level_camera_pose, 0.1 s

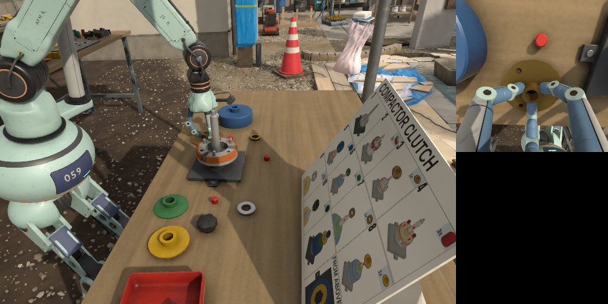R -101 462 872, 0 100 0, -59 0 -81, 26, tips 0 -22 145, 18 11 145, -17 10 144. Base. Camera 480, -3 52 85, 100 6 0
R475616468500600500441500419026t500500500i500500500m500500500 B500500500

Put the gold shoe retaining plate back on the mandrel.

R475611468500600500441500419011t500509497i488493494m511493495
